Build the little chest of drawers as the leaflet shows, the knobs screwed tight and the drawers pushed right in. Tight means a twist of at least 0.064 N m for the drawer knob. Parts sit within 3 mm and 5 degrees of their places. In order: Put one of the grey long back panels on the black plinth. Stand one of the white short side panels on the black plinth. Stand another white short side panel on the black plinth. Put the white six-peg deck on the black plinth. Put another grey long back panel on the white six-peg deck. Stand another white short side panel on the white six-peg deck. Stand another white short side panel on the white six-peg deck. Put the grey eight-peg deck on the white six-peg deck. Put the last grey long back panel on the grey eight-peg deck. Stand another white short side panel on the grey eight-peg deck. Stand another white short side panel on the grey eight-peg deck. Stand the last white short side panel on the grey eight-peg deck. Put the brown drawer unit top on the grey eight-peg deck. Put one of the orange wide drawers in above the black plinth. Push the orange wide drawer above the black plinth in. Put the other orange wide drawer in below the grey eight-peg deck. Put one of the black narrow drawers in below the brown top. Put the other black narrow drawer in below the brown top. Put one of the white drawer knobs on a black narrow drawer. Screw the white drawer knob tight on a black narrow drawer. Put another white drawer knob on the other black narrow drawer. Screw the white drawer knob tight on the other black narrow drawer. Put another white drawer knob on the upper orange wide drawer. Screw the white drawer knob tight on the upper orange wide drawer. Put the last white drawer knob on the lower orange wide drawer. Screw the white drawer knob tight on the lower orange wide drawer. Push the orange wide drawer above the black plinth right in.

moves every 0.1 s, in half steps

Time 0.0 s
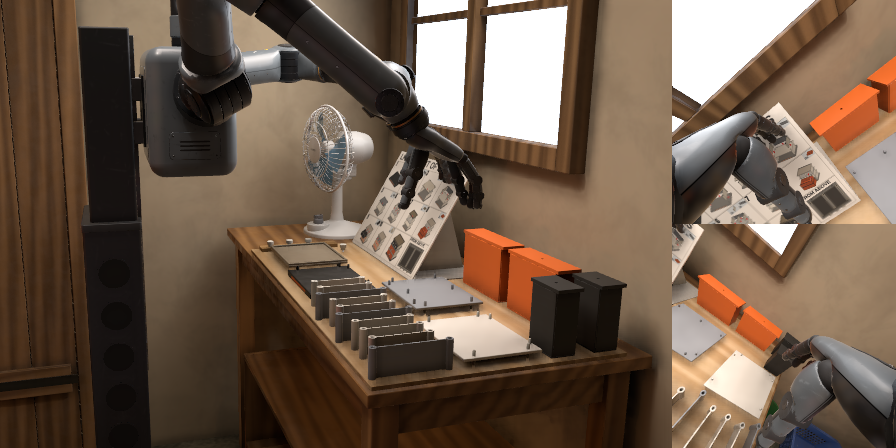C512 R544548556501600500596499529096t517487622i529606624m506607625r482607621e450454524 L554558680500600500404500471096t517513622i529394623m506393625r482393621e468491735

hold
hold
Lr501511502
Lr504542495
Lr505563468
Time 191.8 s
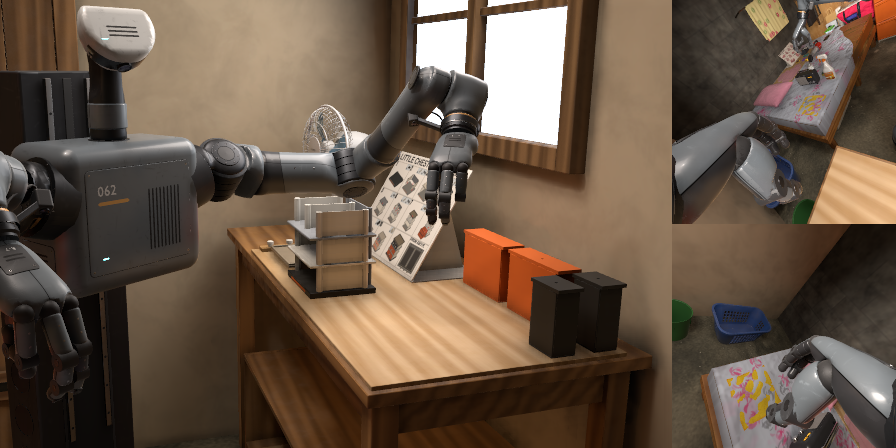C512 R425568416500600500579500438050t517514624i527580625m506580625r487540567e330563458 L545553540498600495528505596050t516487624i527420625m506420624r487460567e511548627

B522499447
B518499456
R502498502 B513499466
L499500504 B509499476
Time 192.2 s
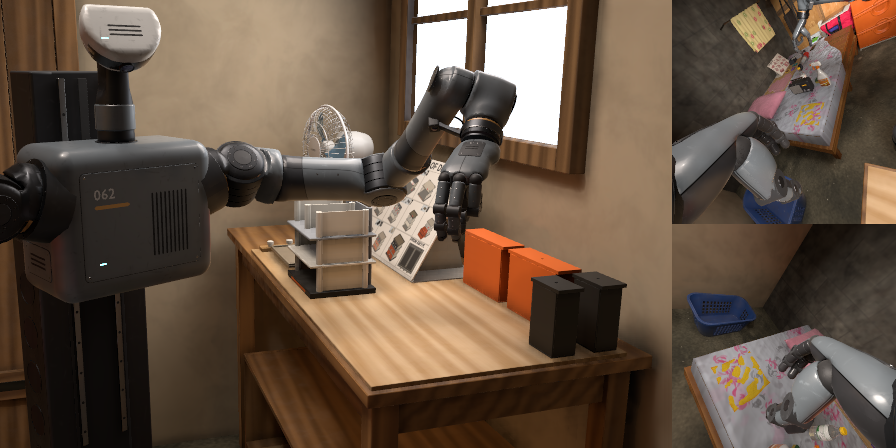C512 R410568408500600500569500428050t517514624i527580625m506580625r487540567e322562462 L546553514497600496541505591050t516487624i527420625m506420624r487460567e524548605

B505499488
R502498502 L501498504 B498500497
B490500500
L499498506498500500500 B482500499
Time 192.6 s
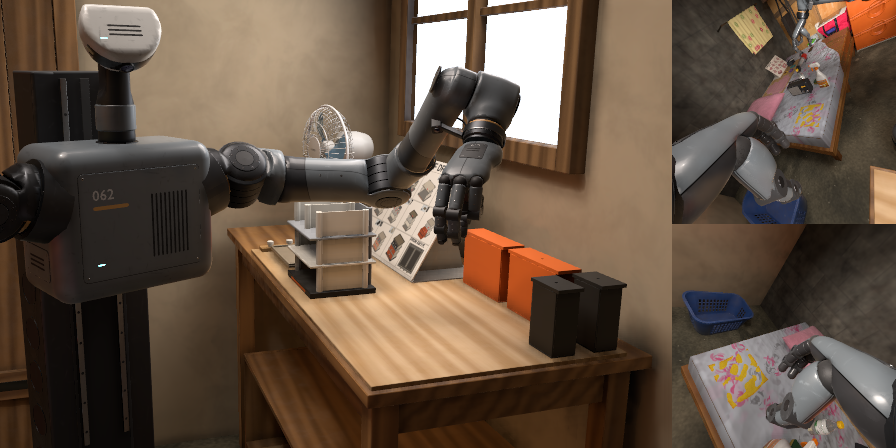C512 R408568408500600500568500427050t517514624i527580625m506580625r487540567e320562464 L545553513497600496542505590050t516487624i527420625m506420624r487460567e524548604

B474500497
B466500496
B459500495
B452500496
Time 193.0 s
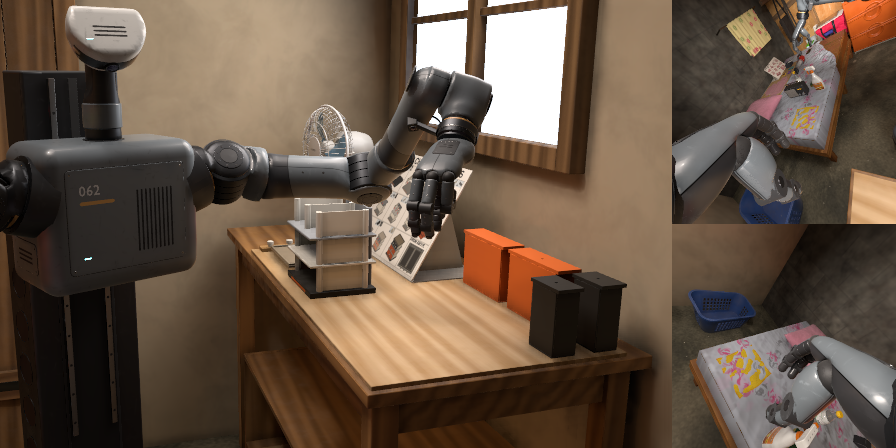C512 R398568418500600500568500427050t517514624i527580625m506580625r487540567e310562474 L535553523497600495542505590050t516487624i527420625m506420624r487460567e514548615

B446500497
B441500498
B436500498
B433500499
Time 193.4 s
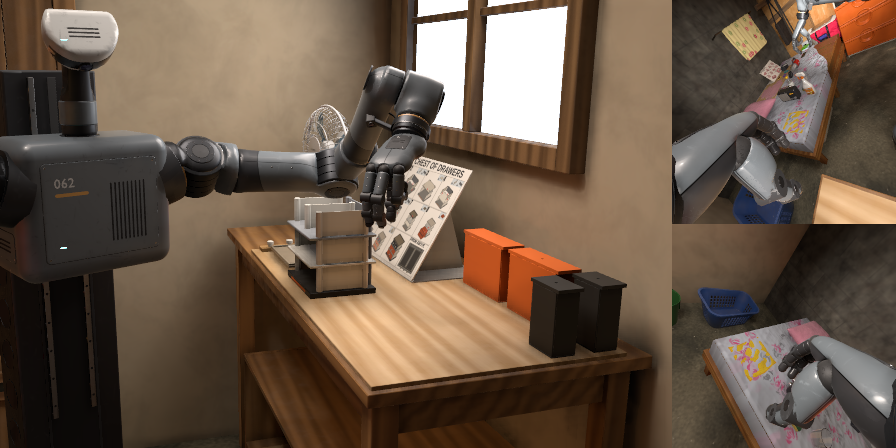C512 R381568437500600500568500427050t517514624i527580625m506580625r487540567e293562493 L518553541497600495543505590050t516487624i527420625m506420624r487460567e497548633

B431500499
B430501499
B429501499
B430501500
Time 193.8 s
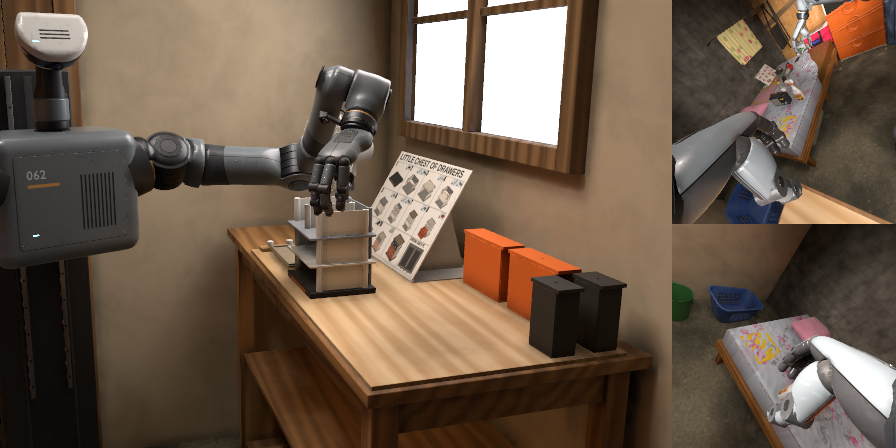C512 R359568459500600500568500426050t517514624i527580625m506580625r487540567e272562515 L497553563497600495543505590050t516487624i527420625m506420624r487460567e477548655

B432500502
B434500502
B437500501
B442500500
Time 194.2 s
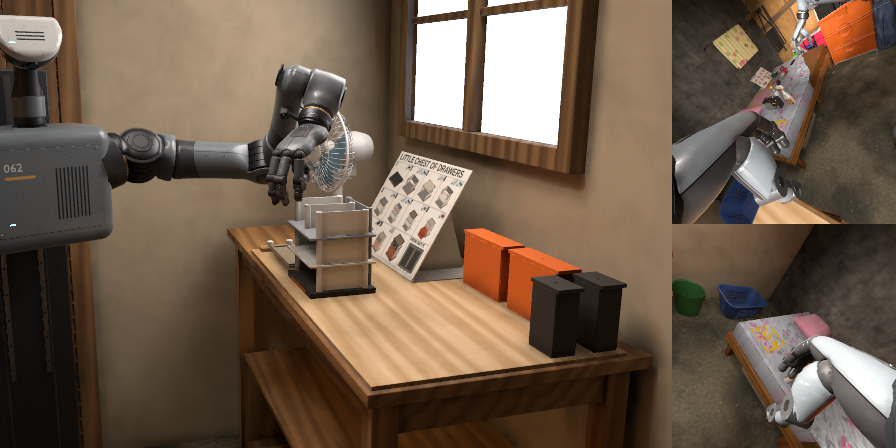C512 R340568481500600500568500427050t517514624i527580625m506580625r487540567e253562536 L478552585498600495543506590050t516487624i527420625m506420624r487460567e457548676

B447500500
B453500500
R502502498 B460500500
B468500500
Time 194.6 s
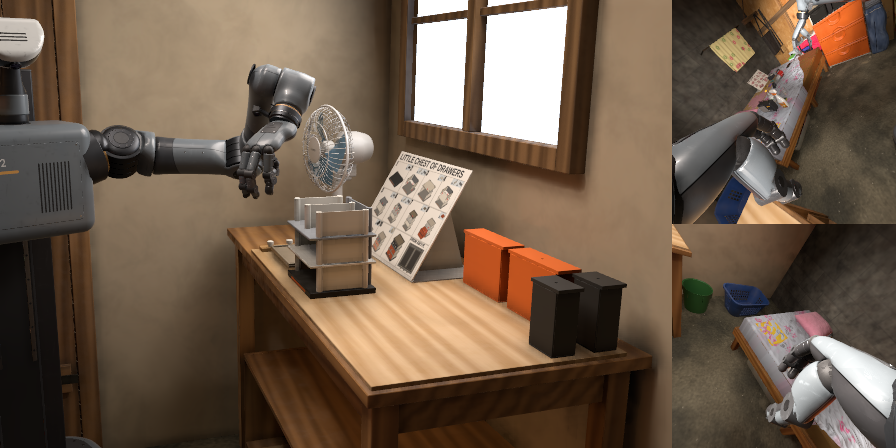C512 R327568494500600500568500427050t517514624i527580625m506580625r487540567e238562551 L464552599498600495543506590050t516487624i527420625m506420624r487460567e443548692

B476500500
B484500500
B492500500
B499500504
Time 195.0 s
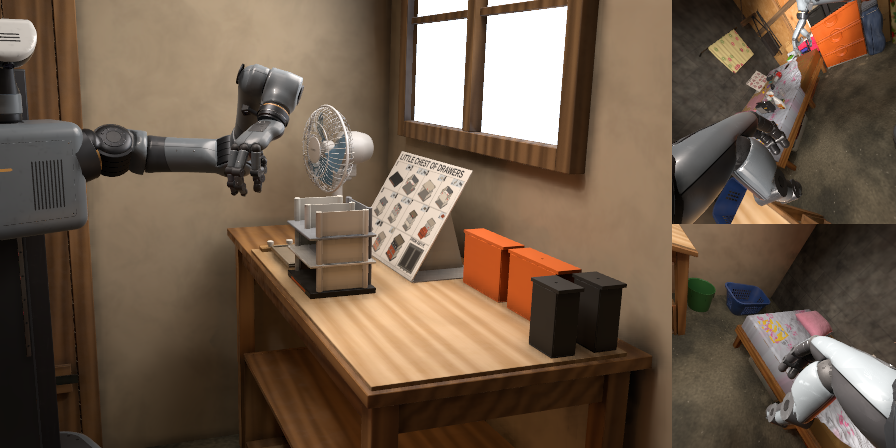C512 R320568502500600500568500427050t517514624i527580625m506580625r487540567e233562557 L458552606498600495543506590050t516487624i527420625m506420624r487460567e438548697

B504500512
B508501524
R504500501 B511501536
L503500503 B514501545
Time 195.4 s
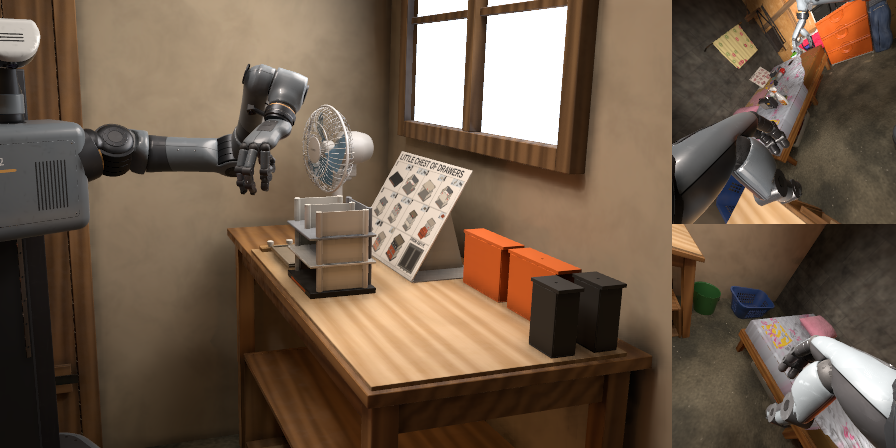C512 R332568500500600500572500431050t517514624i527580625m506580625r487540567e241562551 L463552612498600495537505593050t516487624i527420625m506420624r487460567e437548702

B517501553
R502500500 L502500502 B520501560
B522502566
B524502572
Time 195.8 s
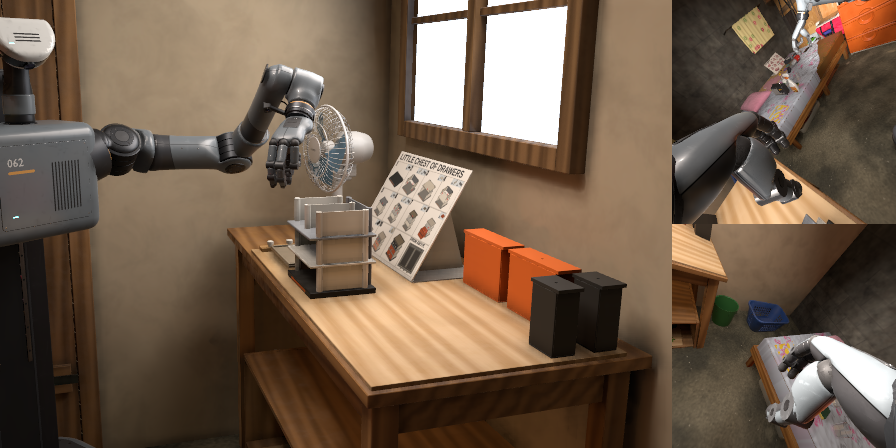C512 R360568500500600500582500442050t517514624i527580625m506580625r487540567e267562534 L473552631499600495523505597050t516487624i527420625m506420624r487460567e433548718

L502502502 B525502576
R504498501 B525502577
B526502578
B526502579
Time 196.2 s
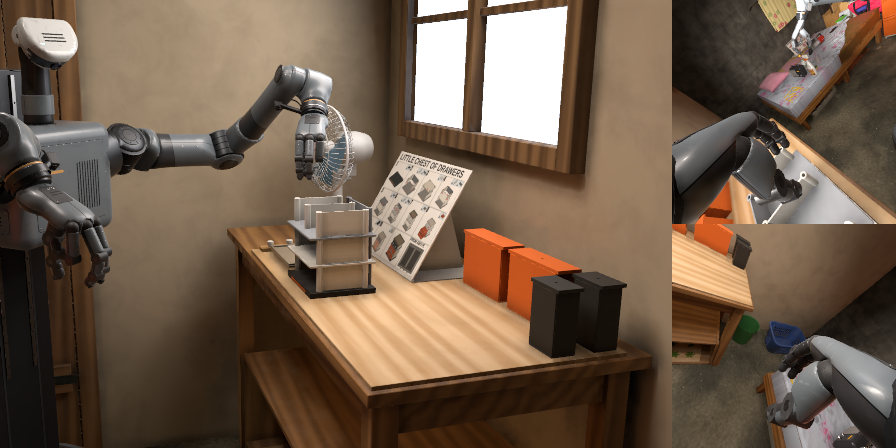C512 R410568510500600500594500466050t517514624i527580625m506580625r487540567e306562519 L484553666500600495497505600050t516487624i527420625m506420624r487460567e424548738

B526502577
B525502574
R498500502 B523502569
B521502564
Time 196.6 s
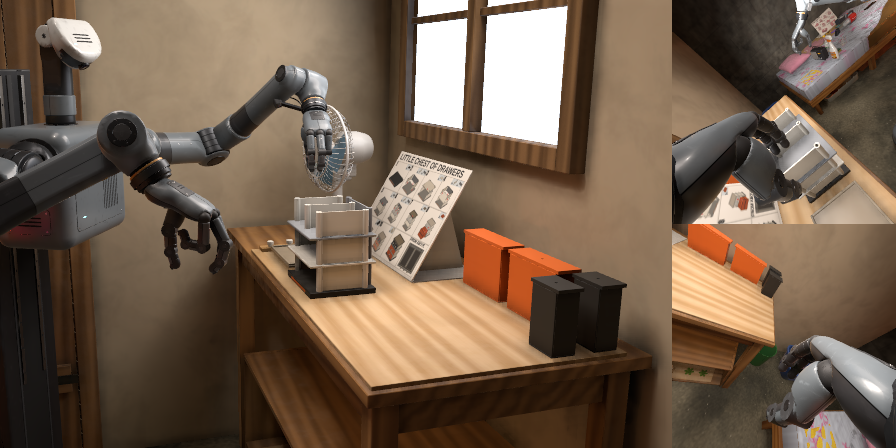C512 R445568526500600500599500485050t517514624i527580625m506580625r487540567e346562515 L486553694501600495477505597050t516487624i527420625m506420624r487460567e411548754

R496498499 B519502556
B516502548
L500500498 B513501538
B510501529
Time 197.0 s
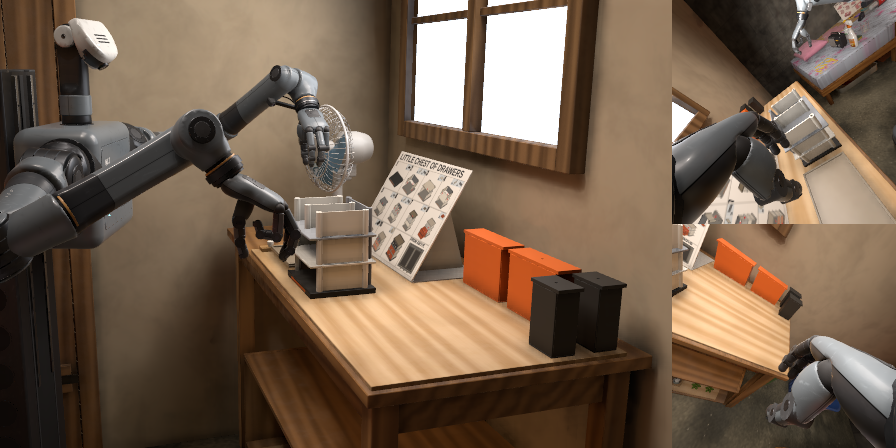C512 R470568545500600500600500502050t517514624i527580625m506580625r487540567e372562516 L484553717502600495461506592050t516487624i527420625m506420624r487460567e401548763

R497500497 B507501520
L498498498 B503501511
R497500497 L498498498
hold
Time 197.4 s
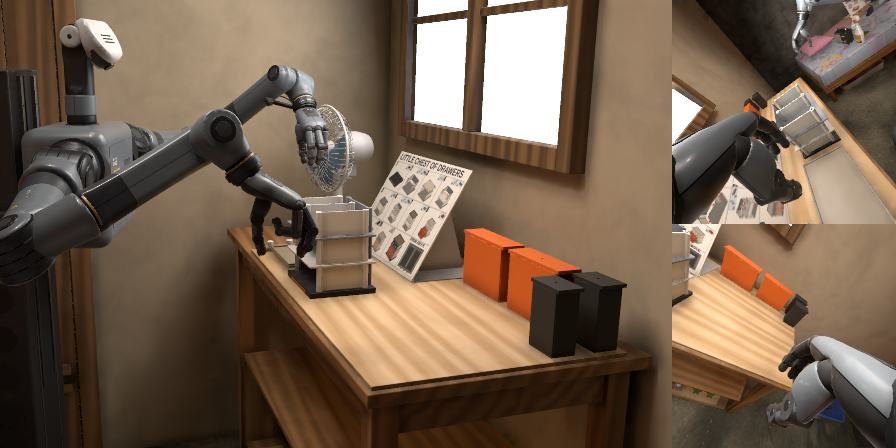C512 R477568551500600500600500507050t517514624i527580625m506580625r487540567e378562517 L482553723502600495457506590050t516487624i527420625m506420624r487460567e398548764

L500498498
hold
hold
hold
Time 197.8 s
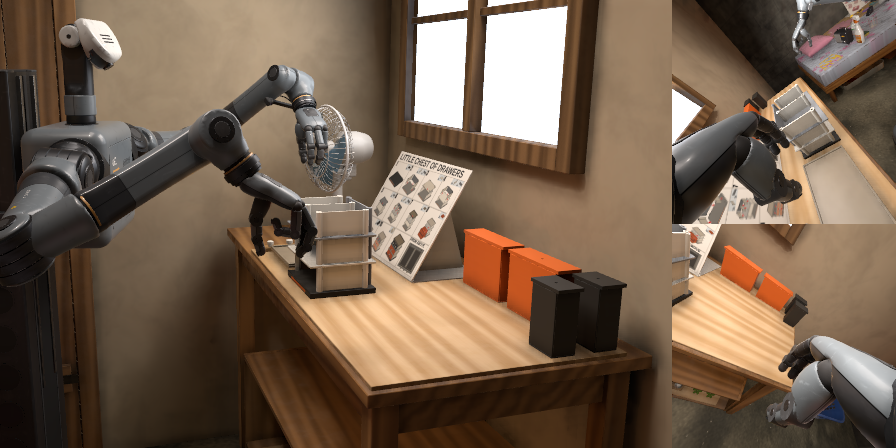C512 R477568550500600500600500507050t517514624i527580625m506580625r487540567e378562517 L482553723502600495457505590050t516487624i527420625m506420624r487460567e398548764

hold
hold
hold
R497478524502494500500 L514530501500500502500 B500500500
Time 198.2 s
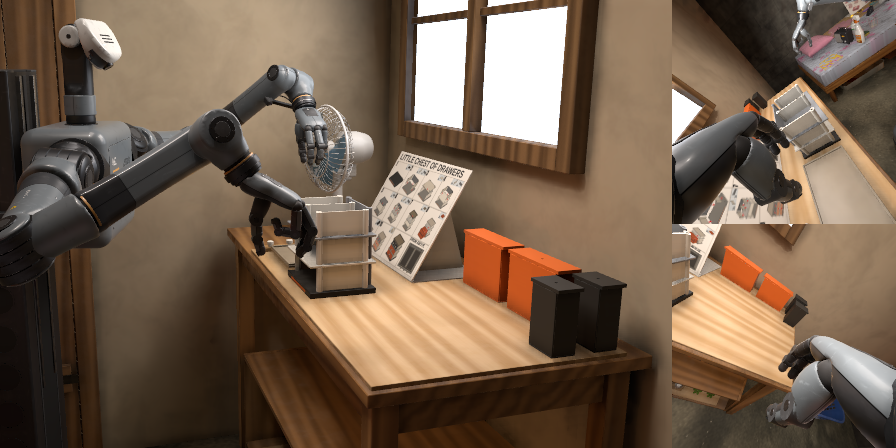C512 R477568551500600501600500507050t517514624i527580625m506580625r487540567e378562518 L482553723502600495457505590050t516487624i527420625m506420624r487460567e398548764

R494454548506488499500 L528562502502500502500
R494438566508484500500 L538586504501500504500
R492432574508482500500 L544596506501500504500
R491430580508482500500 L546600504501500504500
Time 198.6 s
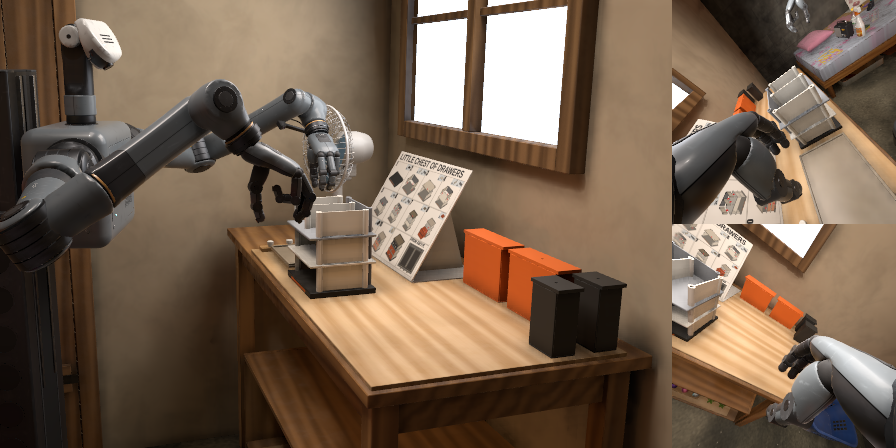C512 R475554566500600506598499520050t517514624i527580625m506580625r487540567e385556517 L491572724498600496457503590050t517487624i527420625m506420624r487460567e402554762

R490432584510480500500 L544600504503500505500
R491446590511476498500 L544600504503500505500
R489460596511472498500 L546598504501500504500
R488476602509470498500 L542592503501502504500
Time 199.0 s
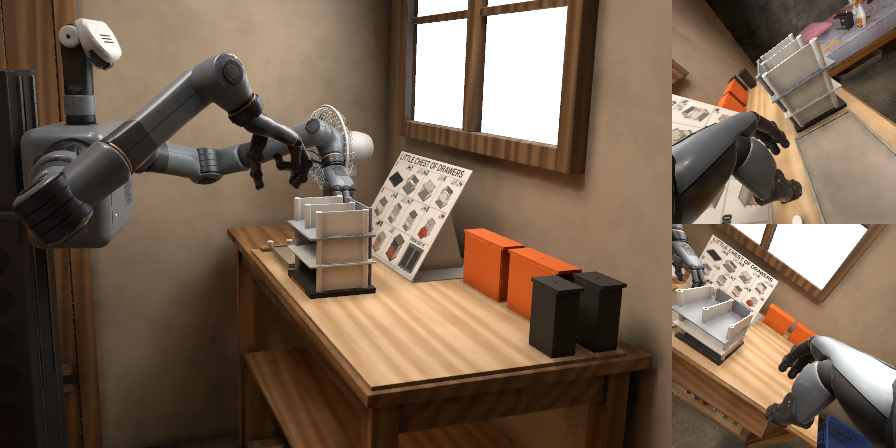C512 R473543586499599512593496537050t517514624i527580625m506580625r487540567e393546518 L500594725494600496457501590050t517487624i527420625m506420624r487460567e409562756

R489486606509468496500 L536584502
R489498608510466494500 L522566501502500500500
R489506608508464493500 L508550502e501510494
R486512610506464493500 L500526500
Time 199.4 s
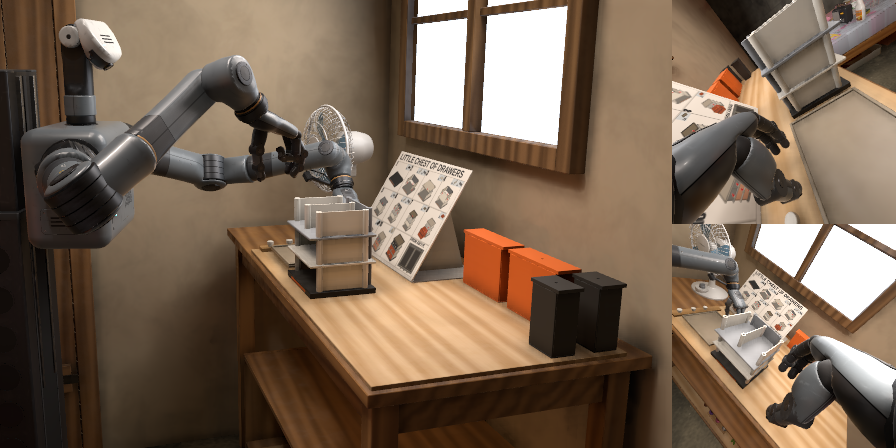C512 R470543609499599515580491559050t517514624i527580625m506580625r487540567e404543522 L504608725492600497457499591050t517487624i527420625m506420624r487460567e413566751

R486516610506462491500
R489520606504462491500
R490522602502464490500
R488522600501464488500
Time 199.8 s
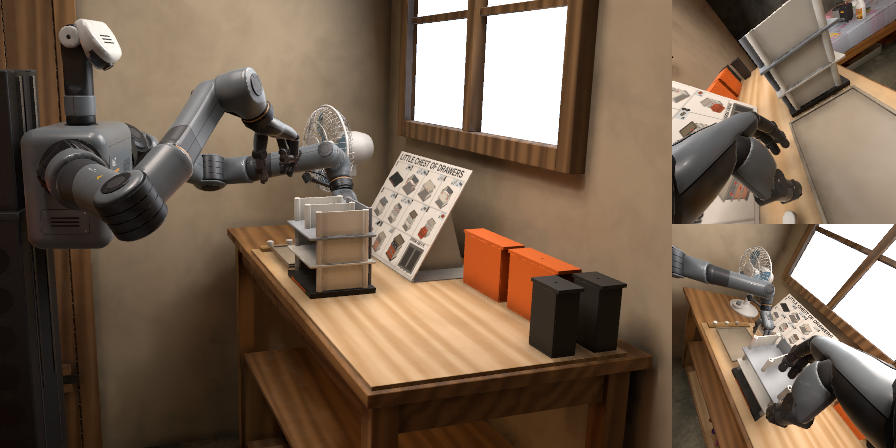C512 R468548632502599516560486578050t517514624i527580625m506580625r487540567e419547531 L504608725493600497457499590050t517487624i527420625m506420624r487460567e413566751

R486522599501464488500
R487522597499464487500
R490524594497464485500
R490528592497464485500 L500500500
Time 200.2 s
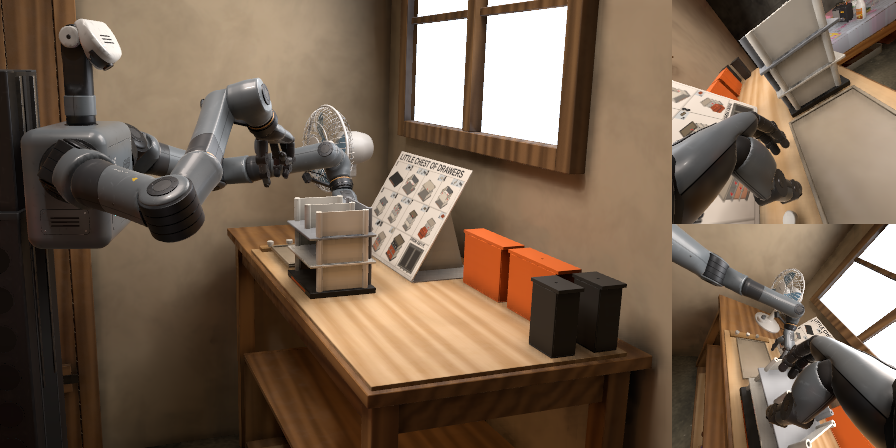C512 R466553652507599515536484592050t517514624i527580625m506580625r487540567e432551543 L504608725493600497457499590050t517487624i527420625m506420624r487460567e412566751

R489532590497466485500
R489536590496466483500
R489540588496466483500
R487546585494466482500
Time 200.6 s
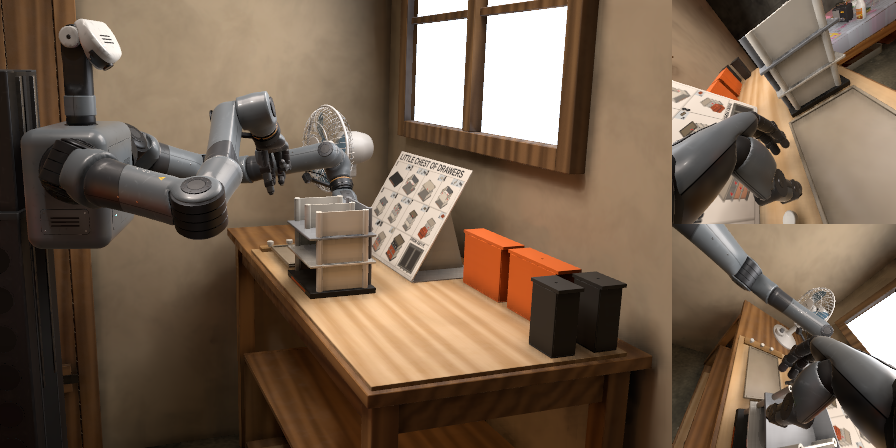C512 R464561671515598513510486598050t517514624i527580625m506580625r487540567e441553558 L504608725493600497457499590050t517487624i527420625m506420624r487460567e413566751

R488554583494466482500
R488564581494468482500
R489572579494468482500
R490580576494470482500
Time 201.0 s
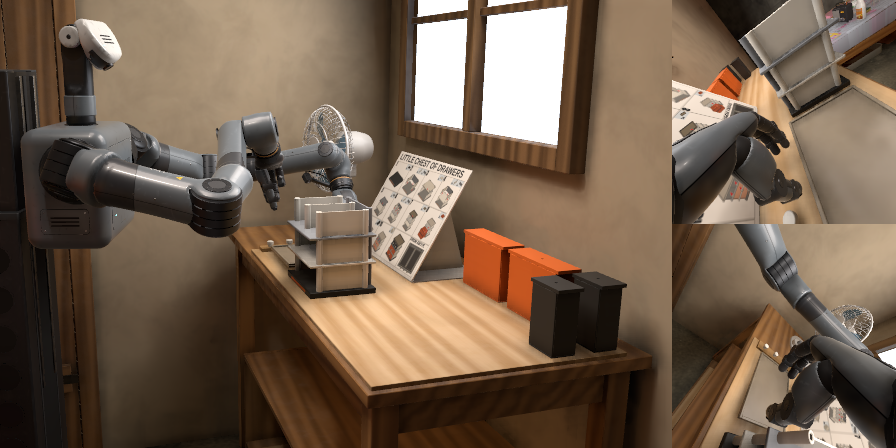C512 R462575688524596512484492598050t517514624i527580625m506580625r487540567e446556573 L504608725493600497457499590050t517487624i527420625m506420624r487460567e413566751

R490588572492472482500
R489590567492474482500
R490590565494474482500
R491584559495474485500
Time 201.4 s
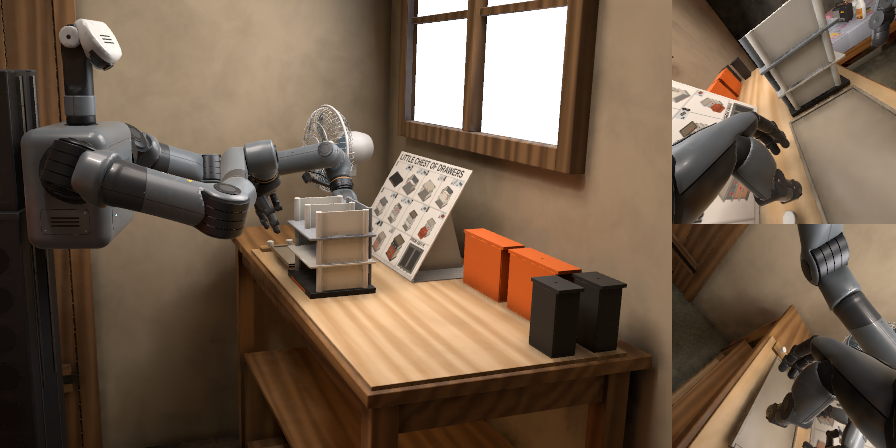C512 R460594702533594511465502594050t517514624i527580625m506580625r487540567e446560586 L504608725493600497457499590050t517487624i527420625m506420624r487460567e413566751

R493578552495478487500
R495566534498486491500
R497550514
R500526502500498498500
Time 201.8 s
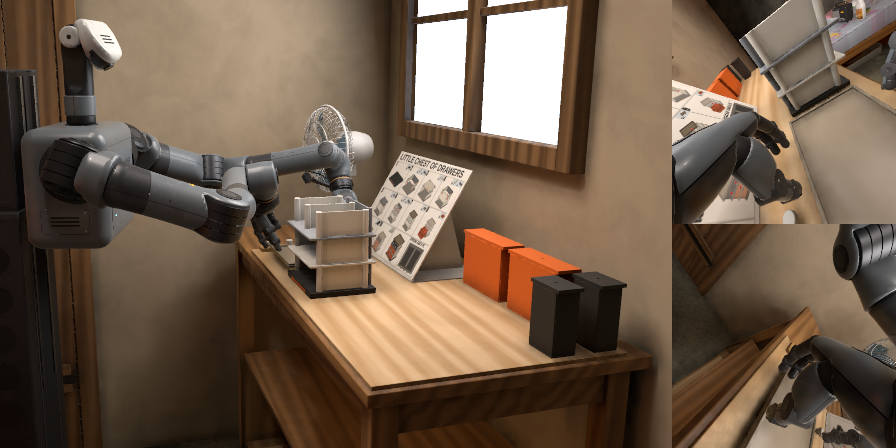C512 R460606708537592512457506590050t517514624i527580625m506580625r487540567e445564593 L504608725493600497457499590050t517487624i527420625m506420624r487460567e413566751

R498508500500500498500
hold
hold
R500500500
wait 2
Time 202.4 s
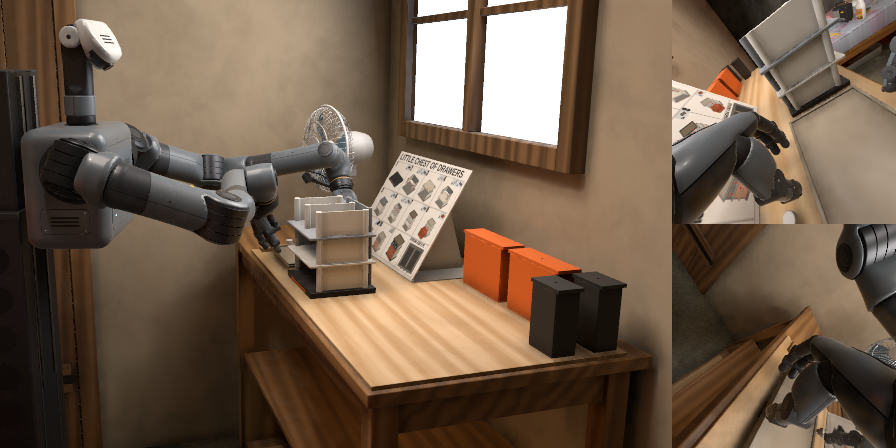C512 R460606708538592512457506590050t517514624i527580625m506580625r487540567e445565593 L504608725493600497457499590050t517487624i527420625m506420624r487460567e413566751

L500500498
hold
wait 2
Ri499493501
Ri499491500
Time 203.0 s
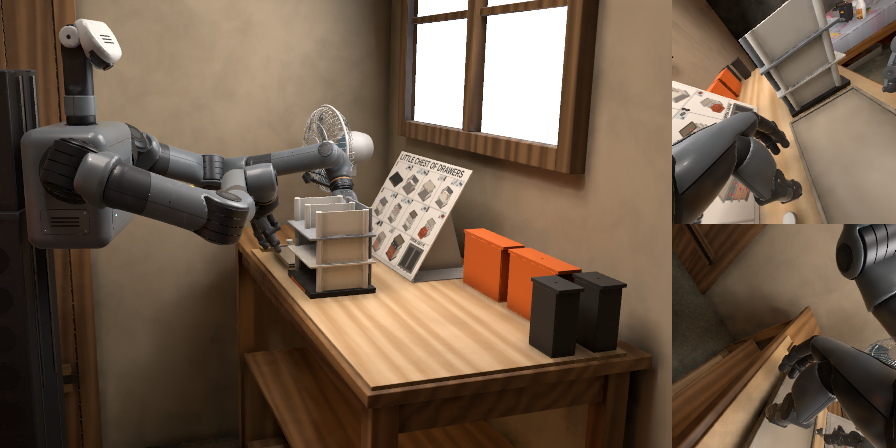C512 R460606708538592512457506590049t517514624i526579625m506580625r487540567e445565593 L504608725493600497457499590050t517487624i527420625m506420624r487460567e413566751

Ri499489499
Ri499489498
Ri499489498
Ri499489497
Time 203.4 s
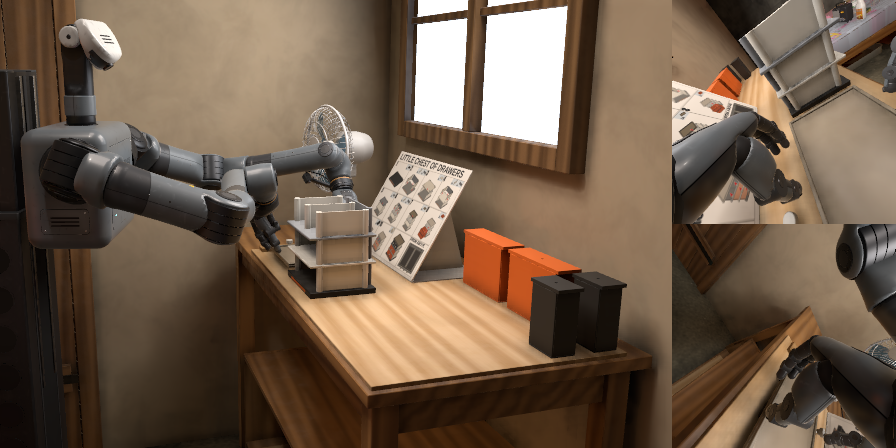C512 R460606708538592512457506590042t517514624i525564624m506580625r487540567e445565593 L504608725493600497457499590050t517487624i527420625m506420624r487460567e413566751

Ri499490497
Ri499490496
Ri499490496
Ri499490495
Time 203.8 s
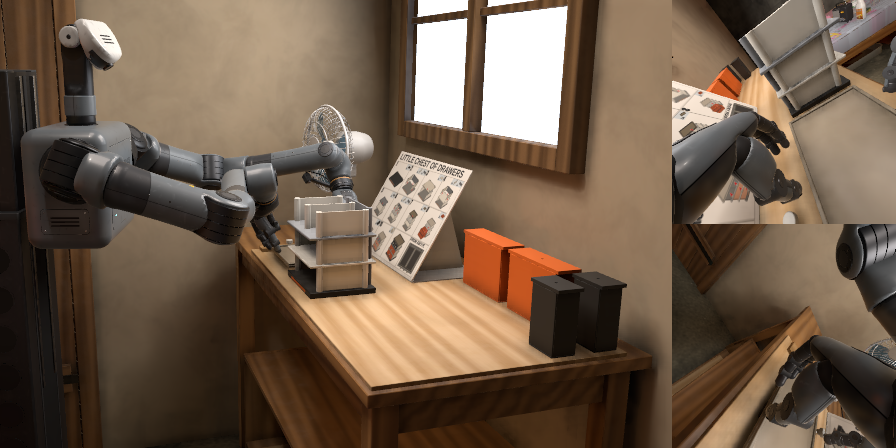C512 R460606708538592512457506590035t517514624i524551619m506580625r487540567e445565593 L504608725493600497457499590050t517487624i527420625m506420624r487460567e413566751

Ri499491495
Ri499491494
R500502500i499492494 L500500500
R500506500i500494495 L500506500
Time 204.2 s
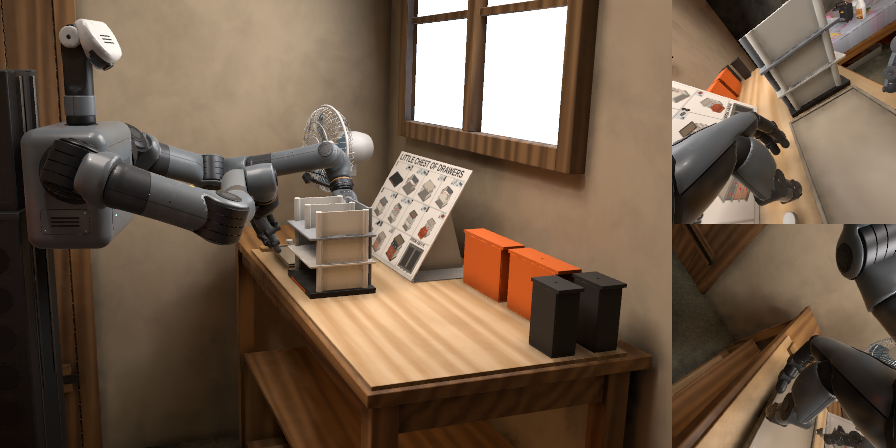C512 R460607708538592512457506590029t517514624i523539612m506580625r487540567e445565593 L504608725493600497457499590050t517487624i527420625m506420624r487460567e413566751

R500514498i500496496 L500514500
R500524498i500498497 L500524502
R502530500i500498497 L500530500
R500528500i500499497 L498528500
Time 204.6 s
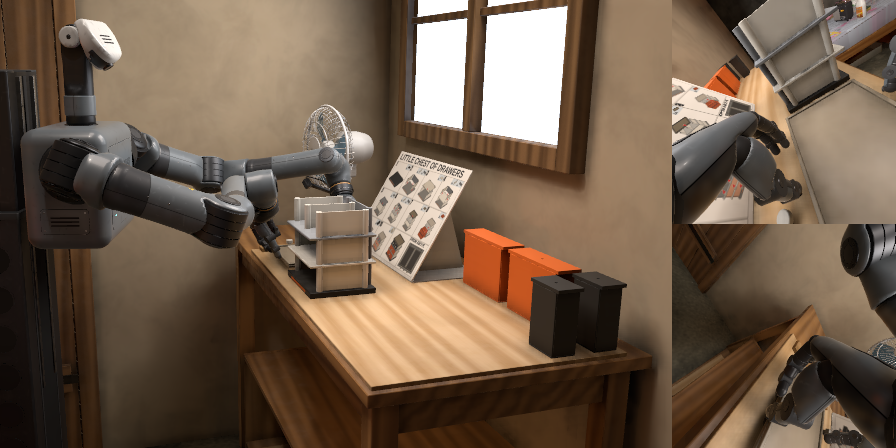C512 R460610708538592512457506590027t517514624i523535607m506580625r487540567e444567593 L504612725493600497457499590050t517487624i527420625m506420624r487460567e413568750

R500522500i500499497 L496522499
R502514500i500499497 L496514499
R504508501i500499497 L497508497
R506502501i500499497 L497502497
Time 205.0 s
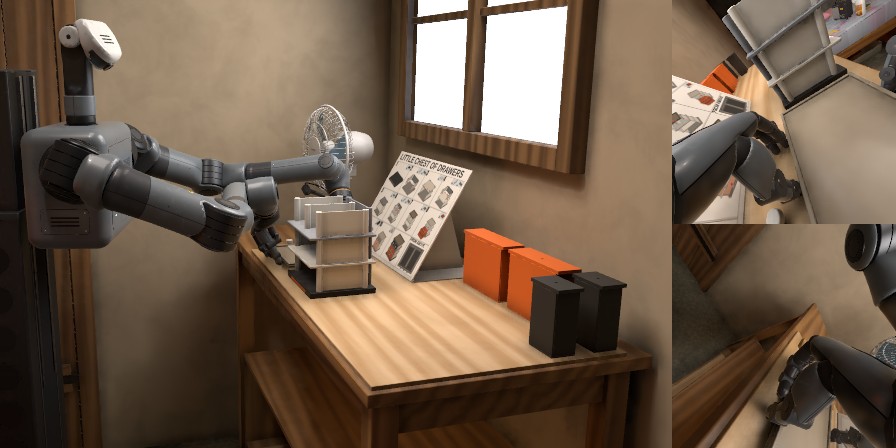C512 R460615708538592512457506590026t517514624i523533603m506580625r487540567e443569593 L503616725493600497457499590050t517487624i527420625m506420624r487460567e412569750

R508500502i500499497 L493500496
R508500502i500499497 L492500498
R508500502i500499497 L490500498
R510500502i500499497 L490500498500500502500
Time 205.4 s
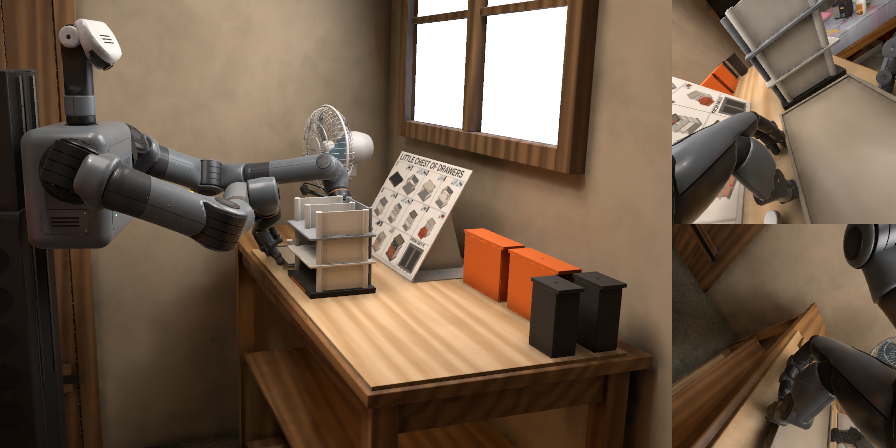C512 R461615709537592512457506590026t518514624i523532599m506581625r487540567e444568594 L502616725493600497457499590050t515486624i527419625m506420624r487460567e411569751

Ri500499497m500499500 Lt502500500
R510496500503500495500i500500497 L494498499498502508500
R508490500505500489500i500500497 L494494499495502511500t503501500i500502500
R506486499505502485500t497498499i500500497 L497488497495502515500t504502500
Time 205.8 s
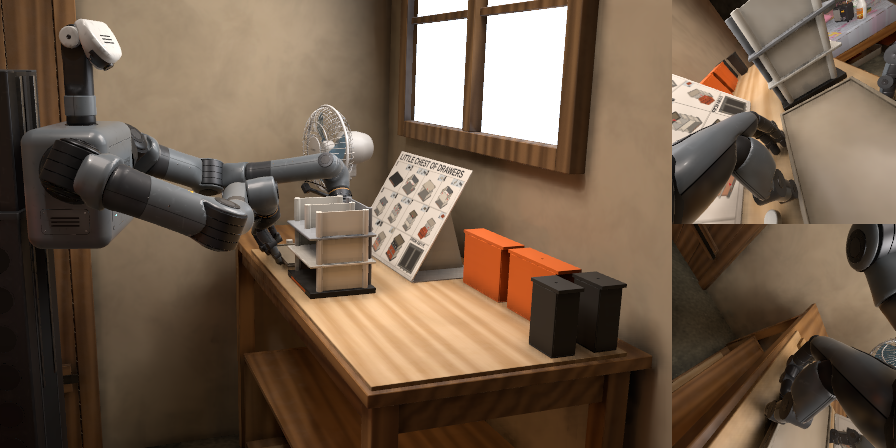C512 R461614709540590513456506590024t519515624i523531595m506582625r487540567e444568593 L502615725489599496456499590049t515485624i527419625m506420624r487460567e412569750

R505482497506502483500 L497486497494502517500
R507488497505502489500 L495490497495502511500
Lt505501500
hold
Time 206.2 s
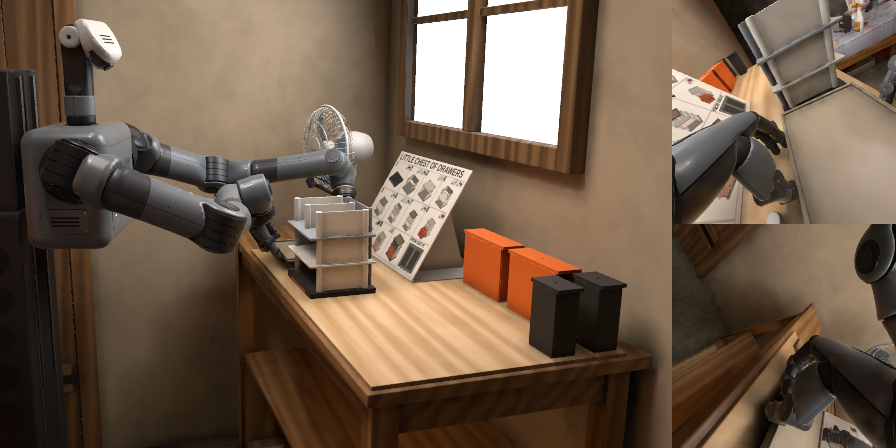C512 R461612709547587516457507590025t519515623i523531593m506582625r487540567e443569592 L502613725482598493457498590050t515486623i527420625m506420624r487460567e416567748

hold
R511476498e506482499 L495480497500500502500i500502499
R511452498500502498500 L495454497t505501500
R510428500 L494432499
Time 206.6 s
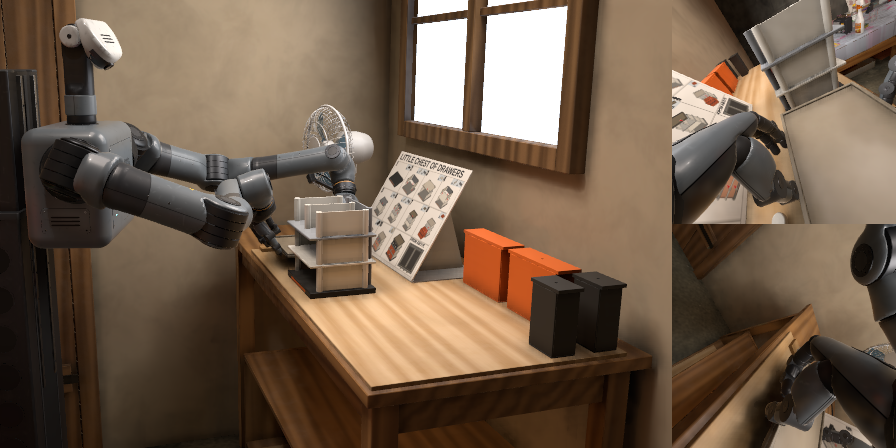C512 R461609709547587516457507590025t519515623i523531593m506581625r487540567e444566592 L502610725482598493457498590050t516486623i527420624m506420624r487460567e416565748

R508416500 L494420499t506501501
R510408500 L494410499i500501500
R511406498 L495408497
R511404498 L495406497
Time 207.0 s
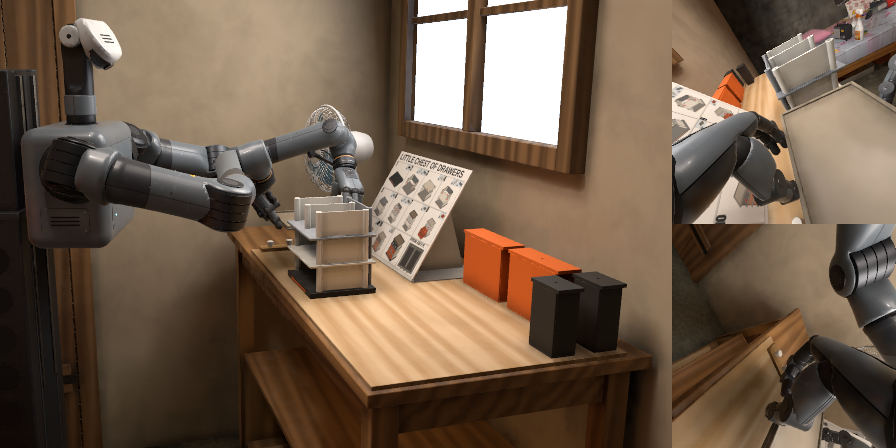C512 R461589709547587516457507590025t519515623i523531593m506581625r487540567e447557593 L502590725482598493457498590050t516487624i527420624m506420624r487460567e417558749

R511404498 L495404495
R512404490 L496406489i500501501e513456499
R515408479 L499410477
R522420458 L505422458t506500500
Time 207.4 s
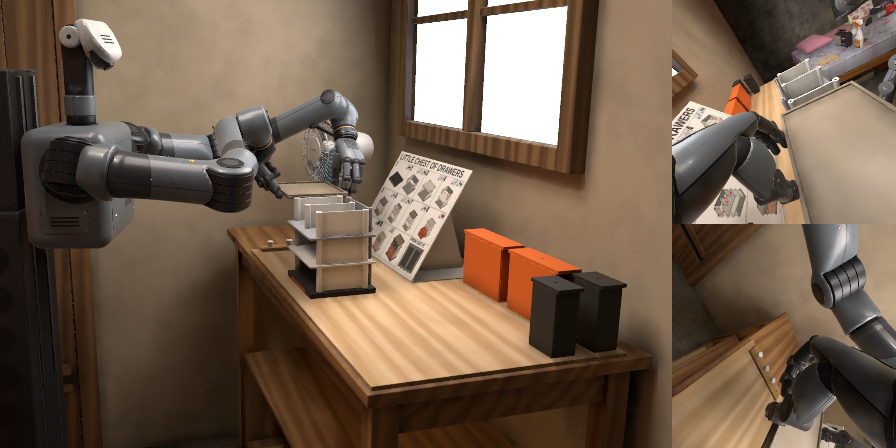C512 R461571708547587516457507590025t519515623i523531593m506581625r487540567e449548593 L503573724482598493457498590050t516487624i527420625m506420624r487460567e421550748

R528436439 L512438437500500502500
R534460421500500500500 L518462420
R536480412e494500425 L520480410t506501500
R537492408e489504420 L520492408500500502500
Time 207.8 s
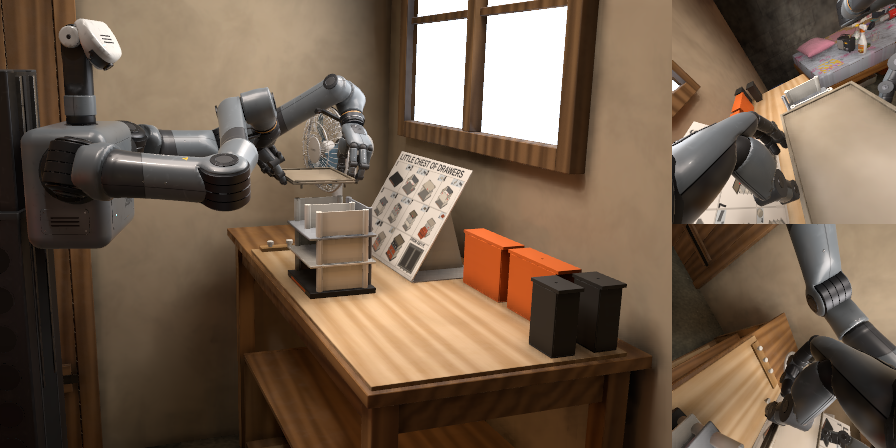C512 R465560692547587516456507590025t519515623i523531593m506581625r487540567e448546580 L508562708481598493457498590050t516487623i527420625m506420624r487460567e427546741

R537496408500502500500e483510418 L520496408
R535498407e478512422 L519500406500498502500
R535498407e474508423 L519498406i500501499
R535500407500500500500 L519500406
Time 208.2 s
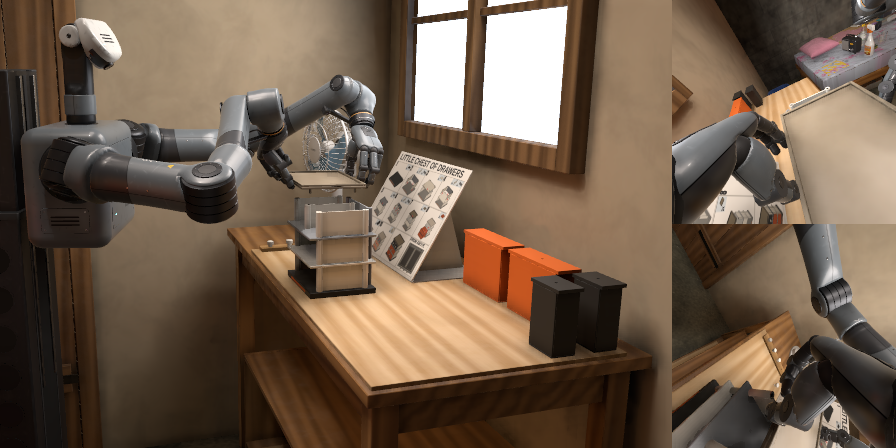C512 R471559672547587517456506589025t519515623i523531593m506581625r487540567e444548563 L513562689480598493455497589050t517487623i527420625m506420624r487460567e434544731

R536500412 L520498408498500500500
R531502423 L516502419
R525508440 L510508437t506500501
R517518467 L502520464
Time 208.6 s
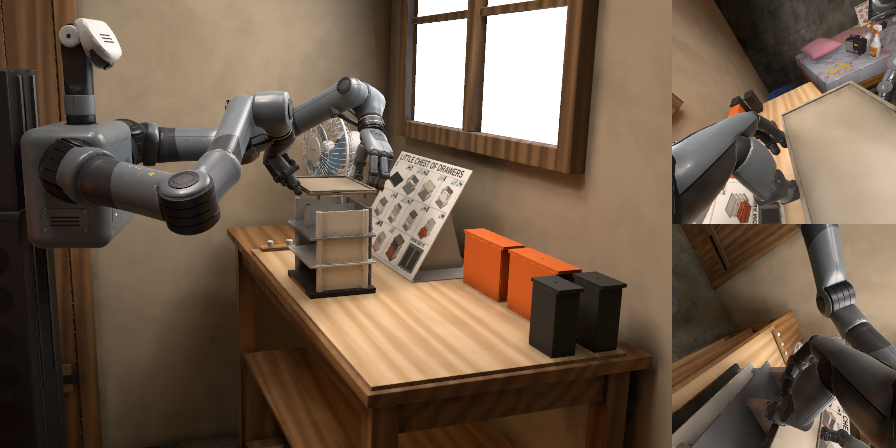C512 R476560656546587518455506589025t519515623i523531593m506581625r487540567e437550551 L518563673480598493455497589050t517486624i527420624m506420624r487460567e438543720

R512526490 L497526485
R504522501i500500497 L498520498
L496506499t504500500i500501501
Ri500500497
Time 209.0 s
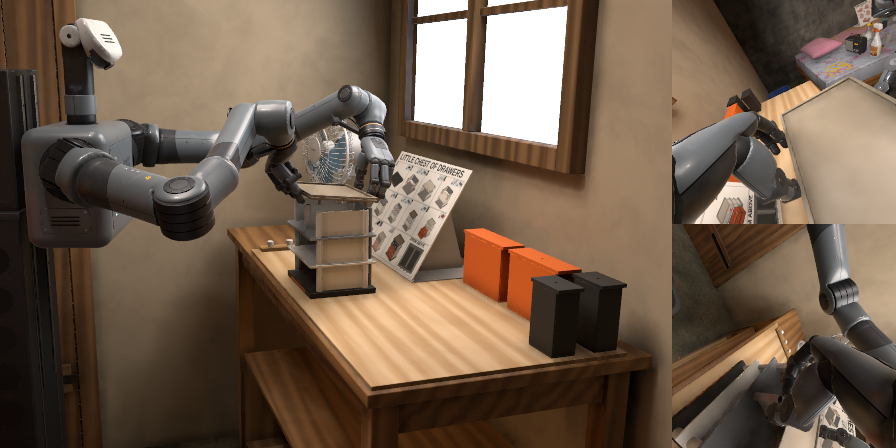C512 R477564654547587517455506589025t518514623i523531590m506581625r487540567e436552549 L518567671480598493455498589050t519487624i527420625m506420624r487460567e438545720

Ri500500497 Lt503500499
R504500501i500500497
R503508503501502494500i500500497 L498496498501500494500t501499499
R503514503503504488500 L499494496503502488500t501499500
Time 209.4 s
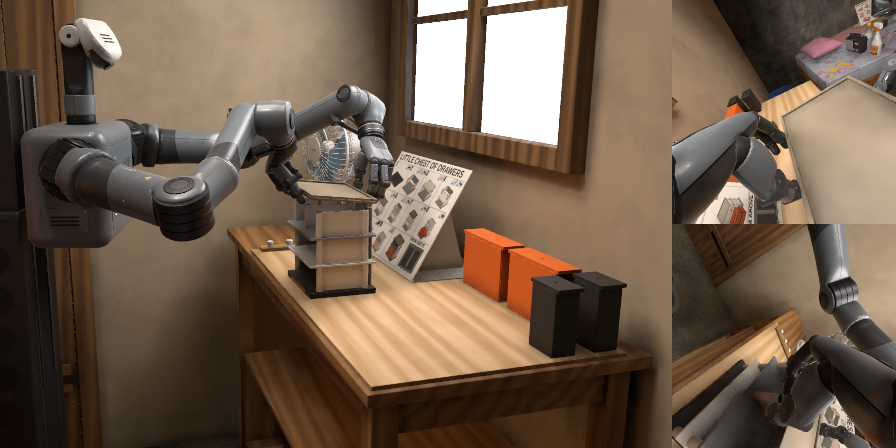C512 R477565655548586517456507590026t518514623i523531587m506580625r487540567e436552549 L518567671482598493455498589050t519487623i526421625m506420624r487460567e438545721

R502516502503504486500 L497492493503504486500i500500499
R502512502503504488500 L497492495503504488500i500499499
R502508502 Lt501499500
L498498498
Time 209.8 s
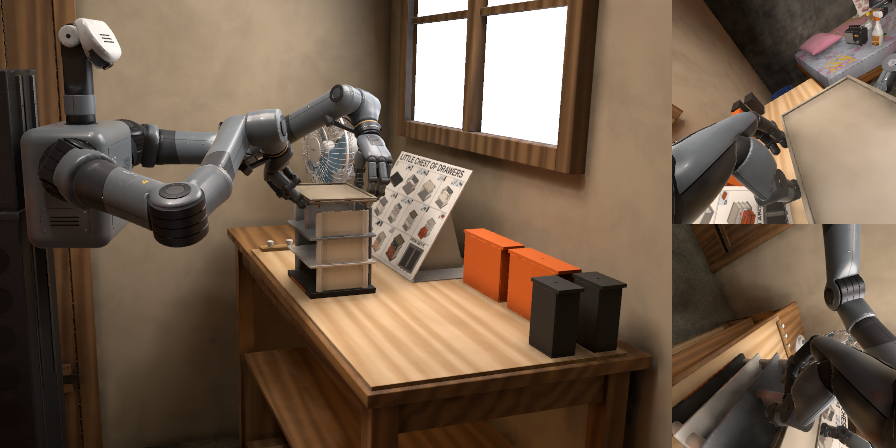C512 R477568655555582517459509591026t518514623i523531586m506580625r487540567e434554547 L518566671489599495457500590050t518486623i527420624m506420624r487460567e437546723

Lt500499500
Lt500500501
R502498500500500498500 L497498497500500498500
R502502502 L498500500499500496500
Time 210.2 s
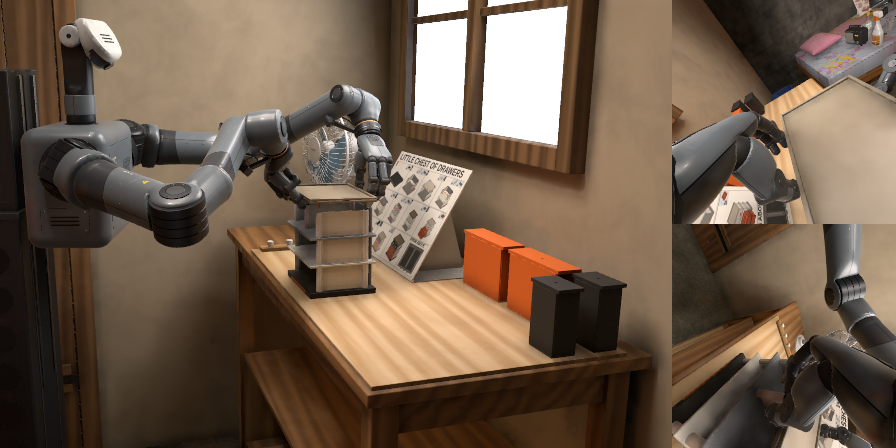C512 R478568655555582517459509591025t518514623i523531586m506580625r487540567e434554547 L519566670490599495457500590050t517486624i527420624m506420624r487460567e437547723

R501508504499500496500 L498502502
R502510502 L498504502498502498500i500500501
R500510500 L498508500
R500512500i500501497 L498510500
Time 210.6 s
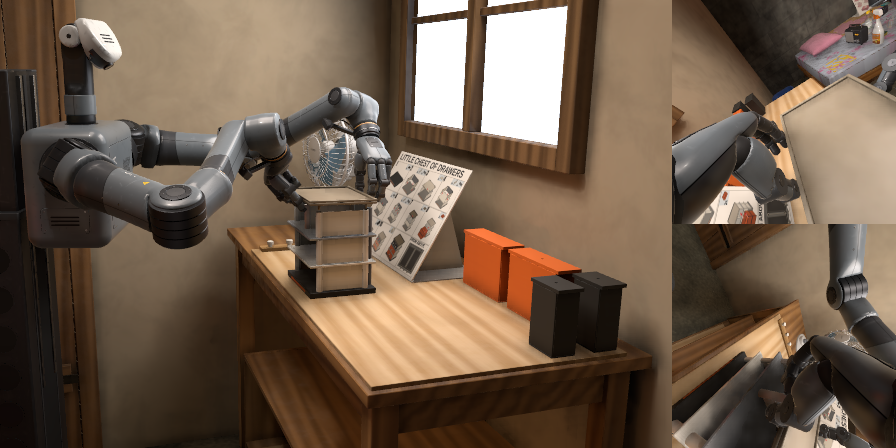C512 R478570655557581517459510591025t518514623i523531586m506580625r487540567e434555547 L519567671492600495458501591050t517486624i527419625m506420624r487460567e436548724

R500514500 L498512500t501500499i500501500
R502514500i500501497 L498512500
R502512500i500501497 L498512500e499500506
Ri500501497 Lt500501500
